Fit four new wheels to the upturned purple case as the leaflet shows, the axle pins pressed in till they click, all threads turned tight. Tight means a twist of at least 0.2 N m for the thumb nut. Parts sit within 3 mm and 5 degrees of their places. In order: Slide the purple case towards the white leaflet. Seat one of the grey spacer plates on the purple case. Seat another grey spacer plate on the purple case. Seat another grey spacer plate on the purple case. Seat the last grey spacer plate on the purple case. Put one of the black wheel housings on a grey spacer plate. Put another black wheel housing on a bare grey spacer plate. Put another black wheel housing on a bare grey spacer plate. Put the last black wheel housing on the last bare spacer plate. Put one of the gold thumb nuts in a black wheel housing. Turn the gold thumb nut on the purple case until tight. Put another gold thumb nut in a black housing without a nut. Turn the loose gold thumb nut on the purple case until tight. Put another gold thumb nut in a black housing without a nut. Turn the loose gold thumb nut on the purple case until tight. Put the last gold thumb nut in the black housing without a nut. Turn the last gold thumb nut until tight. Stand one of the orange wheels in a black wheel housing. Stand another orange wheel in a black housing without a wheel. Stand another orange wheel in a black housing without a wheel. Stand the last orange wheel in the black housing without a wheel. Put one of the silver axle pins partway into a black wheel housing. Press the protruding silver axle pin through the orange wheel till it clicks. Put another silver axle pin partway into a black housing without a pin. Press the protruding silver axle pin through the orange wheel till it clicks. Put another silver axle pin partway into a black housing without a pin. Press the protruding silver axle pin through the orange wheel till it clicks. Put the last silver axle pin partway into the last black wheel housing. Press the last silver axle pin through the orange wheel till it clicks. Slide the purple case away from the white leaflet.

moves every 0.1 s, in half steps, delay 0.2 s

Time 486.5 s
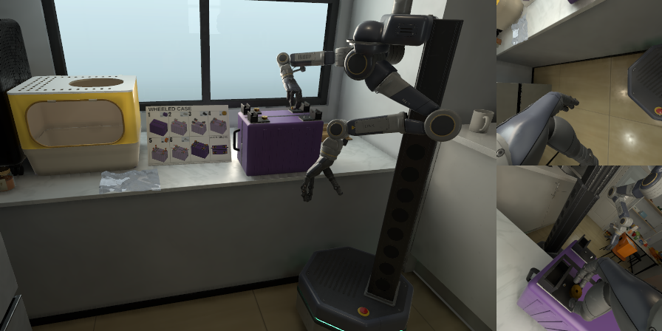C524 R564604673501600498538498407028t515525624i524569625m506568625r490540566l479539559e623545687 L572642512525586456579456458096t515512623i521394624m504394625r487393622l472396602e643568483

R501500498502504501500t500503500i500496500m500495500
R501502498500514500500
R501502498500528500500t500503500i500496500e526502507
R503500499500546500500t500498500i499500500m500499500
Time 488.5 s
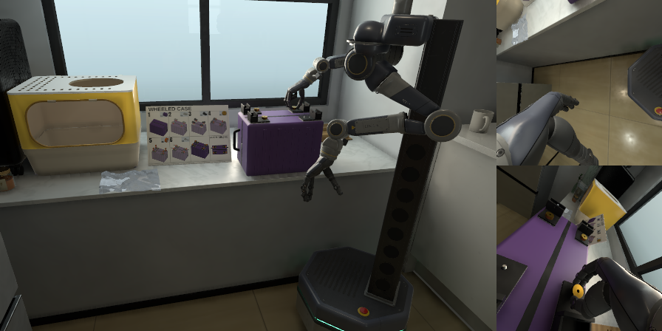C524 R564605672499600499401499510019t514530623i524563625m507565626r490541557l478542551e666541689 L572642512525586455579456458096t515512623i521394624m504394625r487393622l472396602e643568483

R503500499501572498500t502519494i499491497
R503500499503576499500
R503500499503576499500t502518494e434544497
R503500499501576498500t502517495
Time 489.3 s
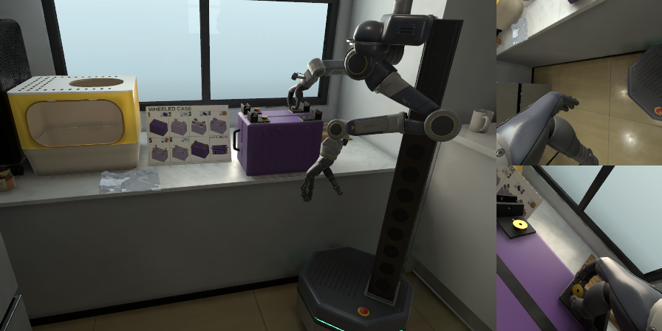C524 R564605672498600501458499591019t516530624i524564625m506565626r490543556l478542551e644559687 L572642512525586456579456458096t515512623i521394624m504394625r487393622l472396602e643568483

R505500496501506498500t500514496i499492498m500490496
Rt500518494i499490497m500488495
Rt500519494m500487495
Rt500514496i499492498m500490497
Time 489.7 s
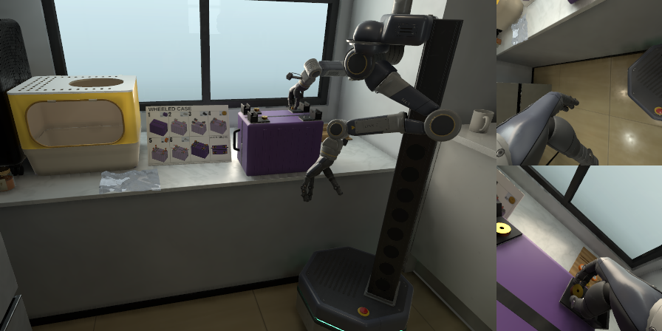C524 R564605672499600502467498594019t516530624i524563625m507565626r490543556l478542551e641560686 L572642512525586455579456458096t515512623i521394624m504394625r487393622l472396602e643568483

R504498498t500505499i499498499m500497499
R504498498498496499500t500499500i499501500m499501500
R504498498498486499500t500498500i499502500m499502500
R504496498500474500500t500497500i500503500m500503499
R503496499500450500500e554474512
R503498499500426500500
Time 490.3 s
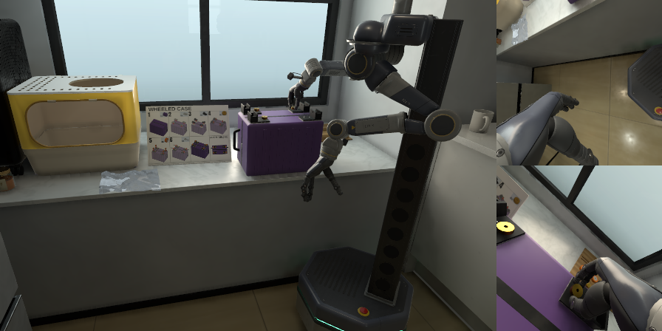C524 R564605672499600501458498591025t516528624i524567625m506568626r490543556l478542551e644559687 L572642512525586456579456458096t515512623i521394624m504394625r487393622l472396602e643568483

R503496499500412500500i500501500r500499502l500499501e589454508
R503494499500408500500t499499500r500497503l500498504
R501494498499410502500r500498506l500499503
R498494499499418502500t499498500r500500504l501499505
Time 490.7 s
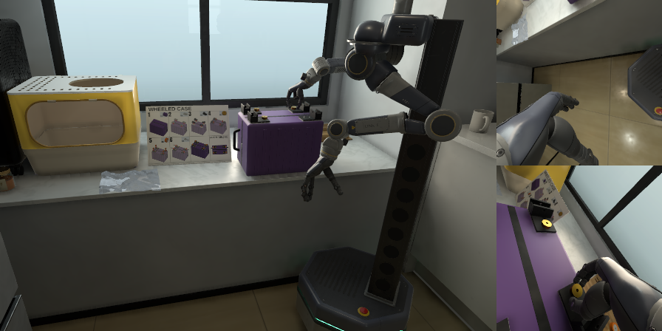C524 R565604672500600501410500543028t516526624i524568625m506569625r490541559l478540553e661550689 L572642512525586455579456458096t515512623i521394624m504394625r487393622l472396602e643568483

R497494501499426502500r500500503
R499494502499432502500r500500502l501499504
R499496502499434502500r500500502l500500502
R499496502499434502500r500500502l500500502
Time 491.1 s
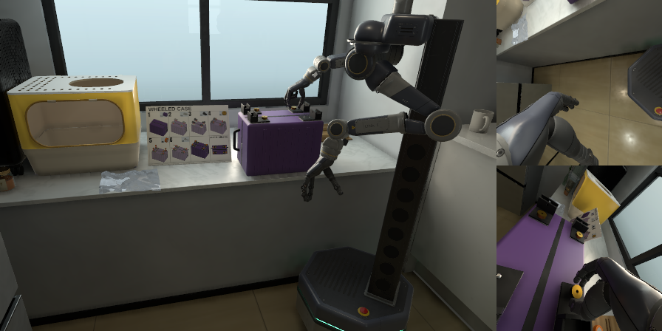C524 R564603672500600500400500496029t515525624i524569625m506569625r490541563l479539558e666539690 L572642512525586455579456458096t515512623i521394624m504394625r487393622l472396602e643568483

R500498500499426502500r500500502e476550497
R502500501499414502500
R501504498499406502500
R501506498500404500500e419512506
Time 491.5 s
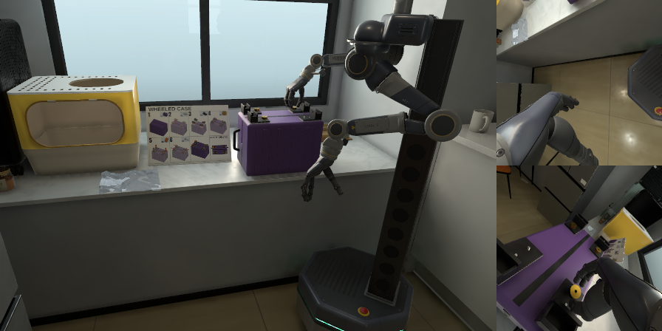C524 R564603673500600499417499444029t515525624i524569625m506569625r490541565l479539559e661547689 L572642512525586455579456458096t515512623i521394624m504394625r487393622l472396602e643568483

R501504498500402500500
R500500500502402501500r500500501e400486502
R500500500503404499500
R500498500503406499500e401474489
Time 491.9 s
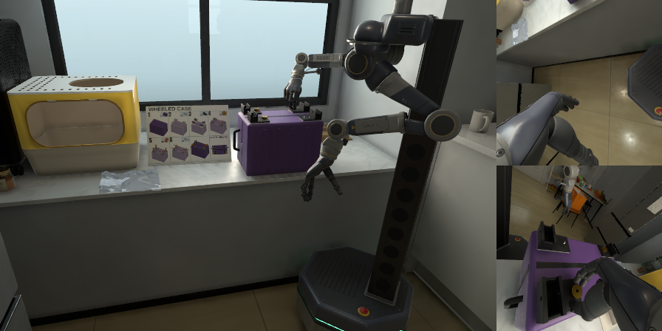C524 R564604673500600498476498403029t515525624i524569625m506569625r490541566l479539560e642548690 L572642512525586455579456458096t515512623i521394624m504394625r487393622l472396602e643568483

R501498498501422498500
R501498498501444498500
R501500498500468500500
hold
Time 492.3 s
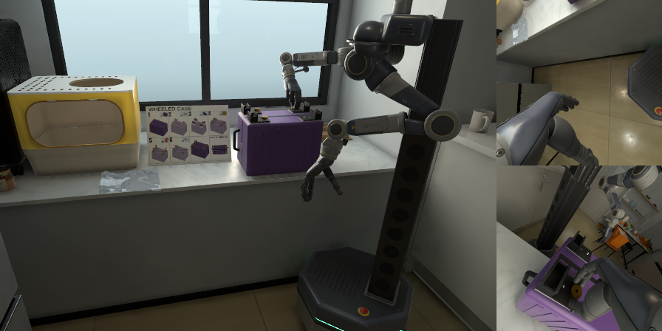C524 R564604673501600498533498406029t515525624i524569625m506569625r490541566l479539560e625544688 L572642512525586455579456458096t515512623i521394624m504394625r487393622l472396602e643568483

hold
R502500501503502499500t500501500i500497500m500498500
R500500500503504499500t500504500i500495500m500496500
R501502498500514500500i500495500m500496500
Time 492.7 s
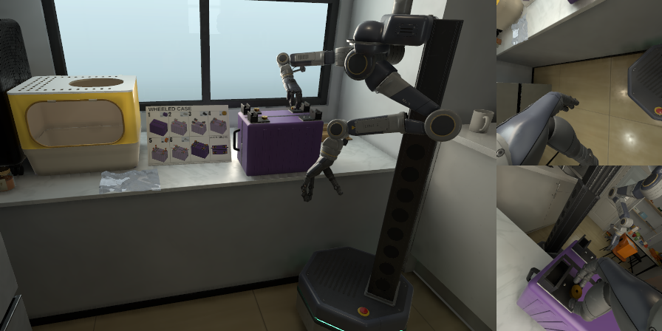C524 R564604673501600499537499407028t515525624i524567625m506568625r490541566l479539560e624544687 L572642512525586455579456458096t515512623i521394624m504394625r487393622l472396602e643568483

R501502498500528500500m500496500
R503500499500548500500t500499500i500499500m499500500e545508511
R503500499500564500500t501507499i499496499m500497499r500500499l500500499
R503500499500572500500t502516496i498491497m500493497r500500497l500500497e575512511
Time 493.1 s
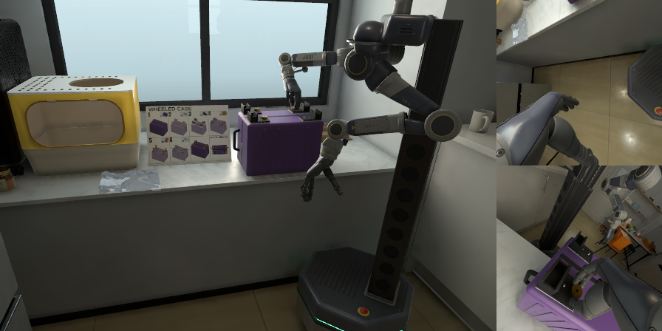C524 R564605673501600499517499401023t515527624i524565626m506565625r490541566l479539560e629546688 L572642512525586456579456458096t515512623i521394624m504394625r487393622l472396602e643568483

R503500499501574503500t502521493i498489496m500490496l501500497
R503500499501574503500r500500497
R501498498500574500500t502520493i498488496m499489496r500500497l501501498e575510499
R501498498500574500500t502516495i498489497m499490497l501500498
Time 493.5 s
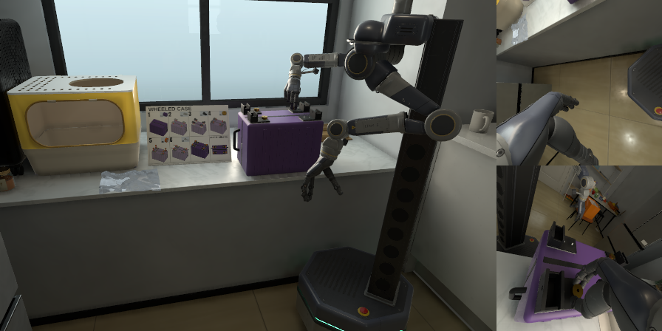C524 R564605673500600499463499407019t515531623i524563625m506565625r490541563l479539557e646549690 L572642512525586456579456458096t515512623i521394624m504394625r487393622l472396602e643568483

R501498498500574500500t502514496i498490497m500492497r500500497l500500498e569496495
R501498498499574502500l500500498e564484495
R503500499500574500500t502513496i499491497m500493497r500501497l500500498
R503498499500570500500t502515495m500492497l500501498
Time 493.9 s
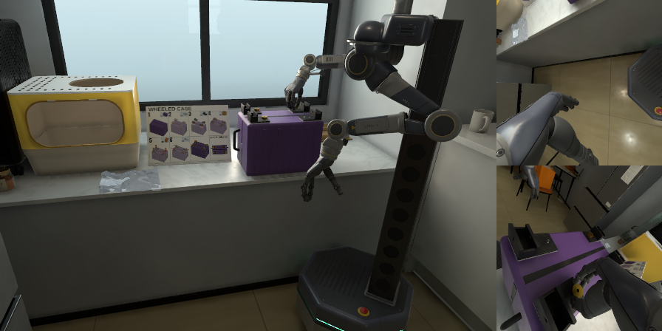C524 R564605673499600499419499441019t515530624i524563625m506564625r490540560l479540554e660548689 L572642512525586455579456458096t515512623i521394624m504394625r487393622l472396602e643568483

R503498499500566500500
R501500498500562500500t502517495i498490497m500491497r500501498l500501499e514462504
R504500498500560500500m499490496l500501499
R504500498500560500500
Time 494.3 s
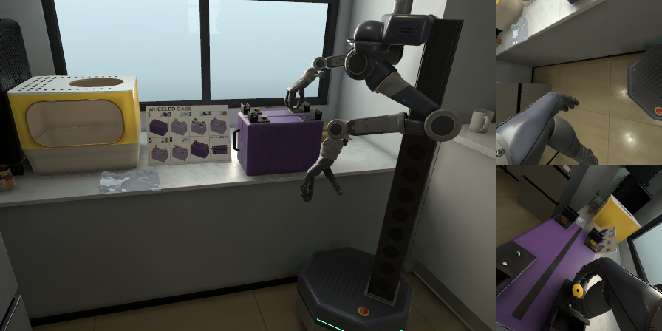C524 R564605673499600499401499487019t515530624i525563625m506564625r490542557l479541552e666541689 L572642512525586456579456458096t515512623i521394624m504394625r487393622l472396602e643568483

R502500497501564498500t503515496m500491497r499501499l500501499
R502500497501570498500t503516495m500490496
R501500498500574500500t503515495m500491496
R501500498500574500500
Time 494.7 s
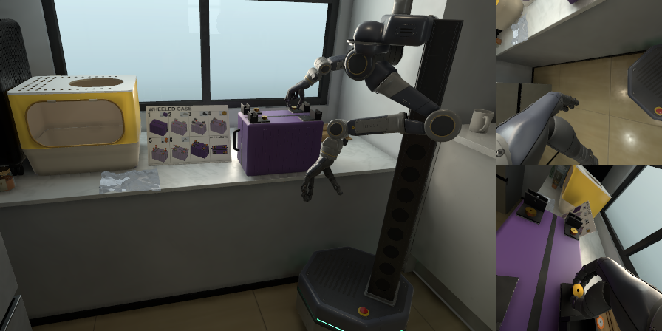C524 R564605672499600500406499534019t515531624i524563625m506565625r490543556l478542551e664545689 L572642512525586455579456458096t515512623i521394624m504394625r487393622l472396602e643568483

R501500498501576498500t502514496i498491497m500492497e431544498
R501500498501576498500
R502500497501572498500t502515495i498490497
R502500497501558498500t502516495e433522491
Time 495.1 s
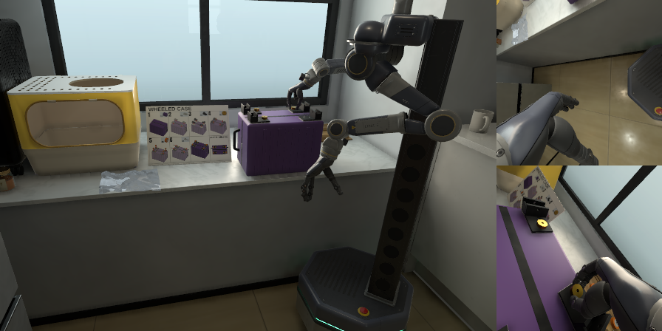C524 R564605672498600500438498579019t515530624i524563625m506564625r490543556l478542551e652555688 L572642512525586455579456458096t515512623i521394624m504394625r487393622l472396602e643568483

R504500498501540498500
R504500498501522498500
Rt501510497i499493498m500494498
Rt501512497i498492498m500493498
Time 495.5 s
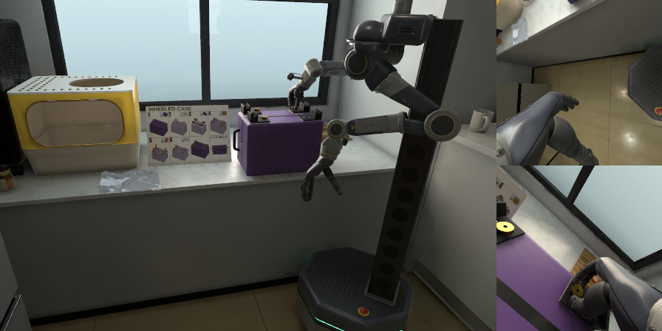C524 R564605672499600502466498594019t515530624i524563625m506564625r490543556l478542551e641559686 L572642512525586455579456458096t515512623i521394624m504394625r487393622l472396602e643568483

Rt502513496i498491497m500492497
Rt501511497i498493498m500494498
R503498499498498499500t500504499i500497499m500498499
R503498499498496499500t500499500i500501500m500501500
R504498498500488500500t500498500i500502500m500502500
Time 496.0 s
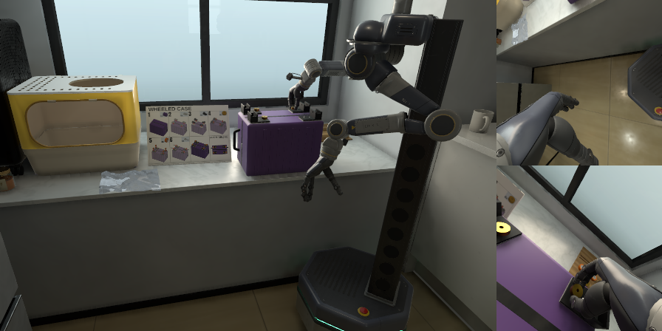C524 R564605672499600501466498594020t515530624i524564625m506565625r490543556l478542551e641559686 L572642512525586455579456458096t515512623i521394624m504394625r487393622l472396602e643568483

R502496497500476500500t500497500i500503500m500503500
R503496499500452500500e552476511
R503496499500426500500m500502500
R503496499500412500500i500502500r500500501l500500501e591454509
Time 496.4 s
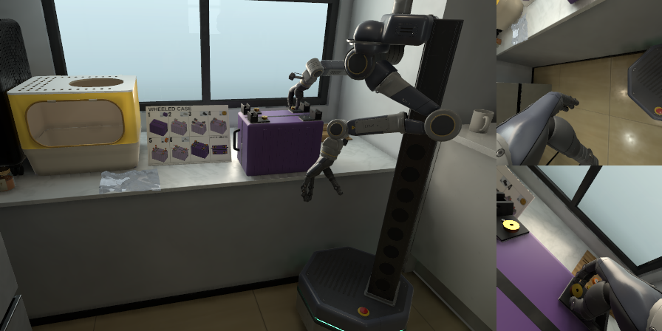C524 R564605672499600501448499586026t515527624i524567626m506568625r490543556l478542551e647557688 L572642512525586456579456458096t515512623i521394624m504394625r487393622l472396602e643568483

R501496498499408502500t500499500r500500503l500498504
R501494498499412502500r500499503l500499503
R500492500499418502500i499500500r500498506l501498505
R499492502499426502500r500498505l500500503
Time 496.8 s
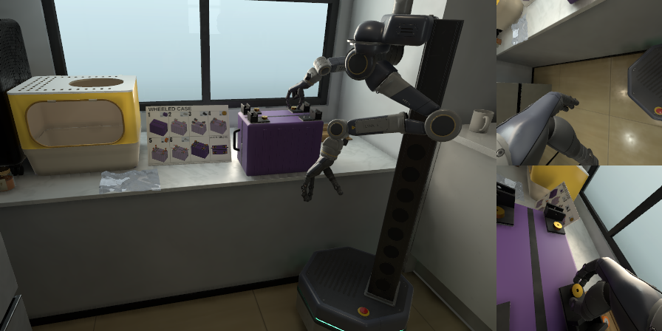C524 R564604672499600500407499536028t515526624i524569626m506569625r490542559l478541554e663546689 L572642512525586455579456458096t515512623i521394624m504394625r487393622l472396602e643568483

R499494502499432502500r500500504l500500503
R499496502499434502500r500500502l500500502
R499498502499434502500t500499501r500500502
R500500500500426500500e473552498
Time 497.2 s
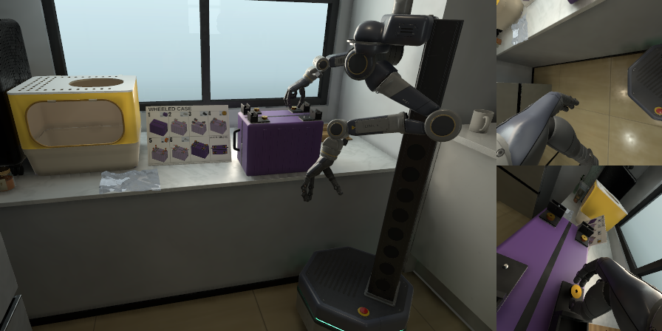C524 R564603673499600500401499484028t515526624i524568626m506569625r490541564l478540558e665538690 L572642512525586456579456458096t515512623i521394624m504394625r487393622l472396602e643568483

R501500498500414500500r500500502l501500501
R501502498499406502500
R501506498499404502500e419512506
R501504498500402500500l500499501
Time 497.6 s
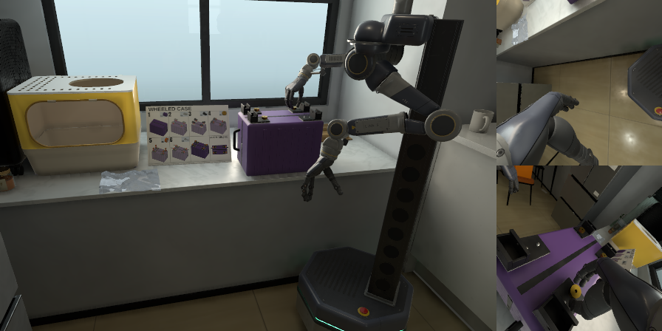C524 R564604673499600499429499430029t515525625i524568626m506569625r490541566l478540559e657548690 L572642512525586455579456458096t515512623i521394624m504394625r487393622l472396602e643568483

R500500500503402499500
R500500500502404501500e397480495
R501500498500406500500
R501498498501422498500
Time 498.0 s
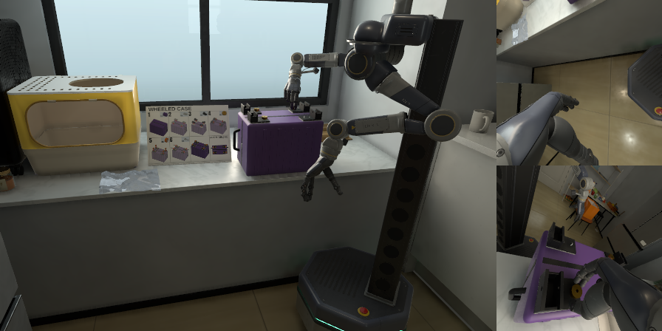C524 R564605673500600498494498400029t515525625i524568626m506569625r490541566l478539560e636546690 L572642512525586455579456458096t515512623i521394624m504394625r487393622l472396602e643568483

R499498497503444499500
R500500500503468499500
hold
R503498499
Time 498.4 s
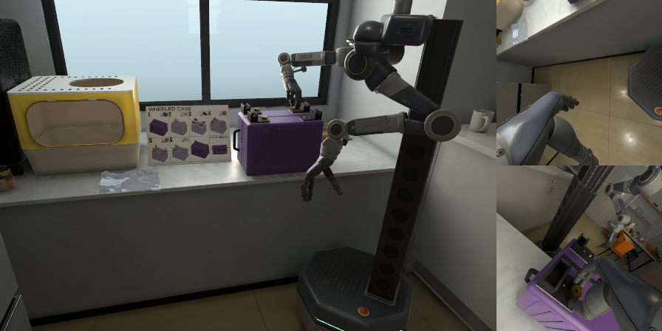C524 R564604673501600498537498407029t515525625i524568626m506569625r490541566l478539560e624544687 L572642512525586456579456458096t515512623i521394624m504394625r487393622l472396602e643568483

hold
Rt500504500i500497500m500497500
R501500498t500506500i500495500m500495500
R501502498500502500500i500495500m500495500
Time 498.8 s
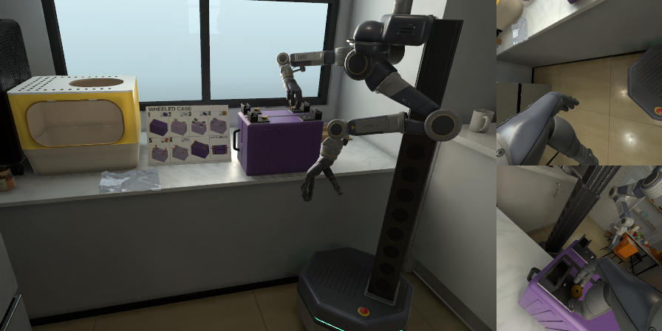C524 R564604673501600499538498407028t515525625i524568626m506569625r490541566l478539560e623544687 L572642512525586455579456458096t515512623i521394624m504394625r487393622l472396602e643568483

R501502498500512500500t500505498i500498499m500498499r500500499e512498503
R503502499500526500500t501512496i499496498m500496498r500500497l501501498
R503502499500544500500t501516495i499494498m500495497
R503500499500560500500t503519494i499492498m499492497r500500497l501501497e561514512
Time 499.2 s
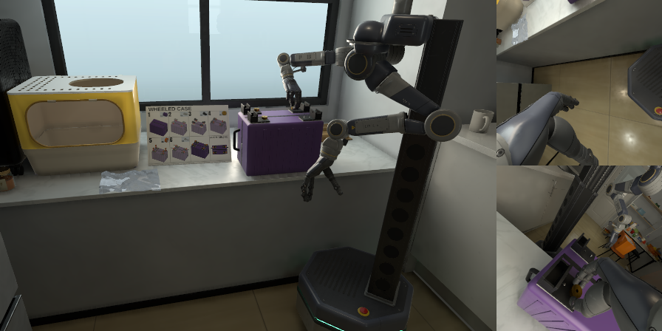C524 R564605673501600499528499404021t514529624i524564625m506565625r490541565l478539559e626544688 L572642512525586456579456458096t515512623i521394624m504394625r487393622l472396602e643568483

R504500498500570500500t503521493i499490497m499491496r500500497
R504500498500574500500m499490496l500500498e579512509
R502500497499574502500i498490497r500500497l500500498
R502500497502574501500t504521493l500500498e580510500
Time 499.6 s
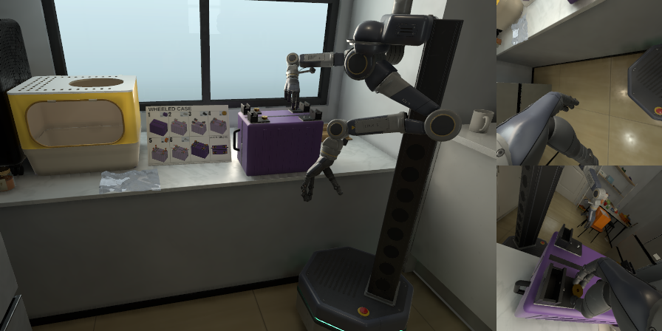C524 R564605673501600499479499402018t514531624i524564625m506565624r490541562l479540556e640547690 L572642512525586455579456458096t515512623i521394624m504394625r487393622l472396602e643568483

R502500497502574501500
R501500498500574500500m500491497r500501497l500501498e569498495
R501500498499574502500
R503500499500574500500e554478496
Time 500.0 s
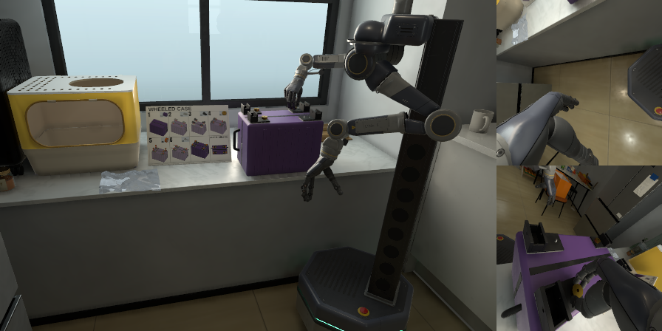C524 R564605673500600499430499428018t515531624i524564625m505565624r490541559l478540554e656549690 L572642512525586455579456458096t515512623i521394624m504394625r487393622l472396602e643568483

R501500498500570500500r500501498l500501498
R501500498500566500500
R501500498500562500500e517458503
R502500497500560500500
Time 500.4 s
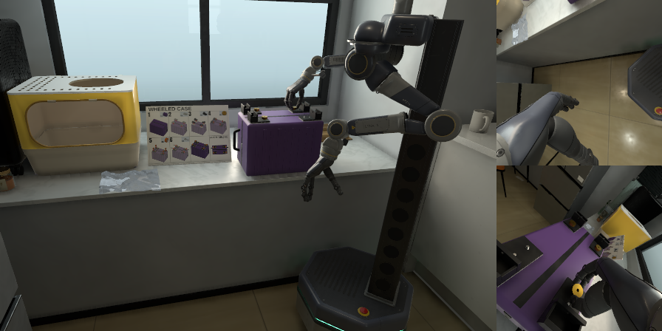C524 R564605673499600499404499473018t515531624i524564625m506565625r490542556l478542551e665543689 L572642512525586455579456458096t515512623i521394624m504394625r487393622l472396602e643568483

R502502497500562500500t502519494r500501500
R502502497500564500500
R501502498500568500500
R501502498500572500500
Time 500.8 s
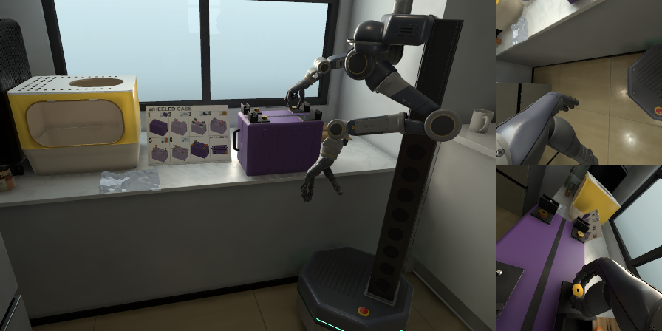C524 R564605672499600500402499519018t514531624i524564625m506565625r490543556l478542551e666541689 L572642512525586455579456458096t515512623i521394624m504394625r487393622l472396602e643568483

R501500498500576500500
R501500498501576498500t503518494m500491497e434544500
R500500500501576498500
R501500498501576498500
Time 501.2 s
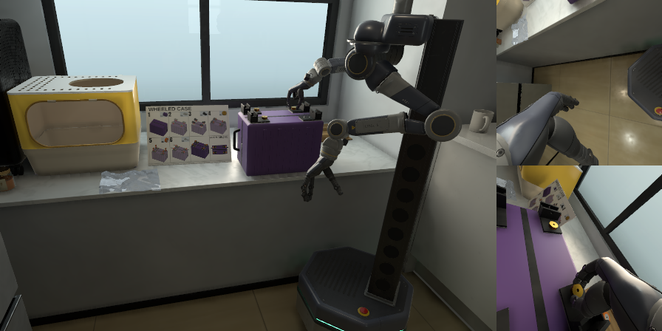C524 R564605672498600500426498567018t515531624i524564625m506565625r490543556l478542551e657552689 L572642512525586456579456458096t515512623i521394624m504394625r487393622l472396602e643568483

R501500498501562498500t502517495i499491498m500492497e430526492
R503502499499544497500
R503500499498524499500t502516495
Rt502515495i498492497m500493497
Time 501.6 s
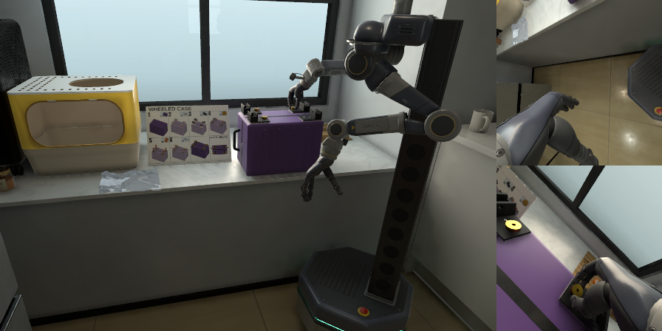C524 R564605672499600501463498593019t515531624i524564625m506565625r490543556l478542551e642558687 L572642512525586455579456458096t515512623i521394624m504394625r487393622l472396602e643568483

R503502499501502498500t502514496m500494497
Rt502513497i498493498m500494498
R504500498500500500500t502515496i499492498
Rt502518494i499490497m500492497
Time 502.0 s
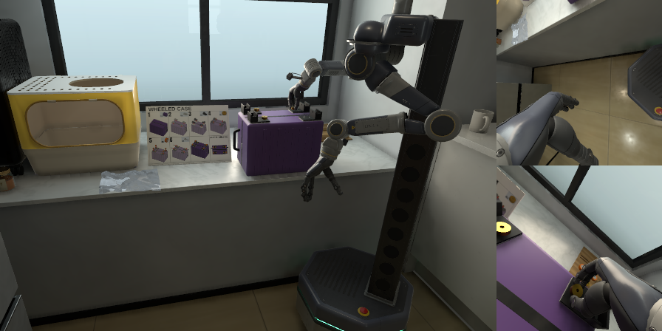C524 R564605672499600501467498594019t515531624i523564625m506565625r490543556l478542551e641559687 L572642512525586455579456458096t515512623i521394624m504394625r487393622l472396602e643568483

Rt502515495i499491497m500493497
R503500499t501506498i499496499m500497499
R503500499500498500500t500499500i499501500m500501500
R503498499500490500500t500498500i499502500m500502500
R503496499500480500500t500497500i500503500m500503500
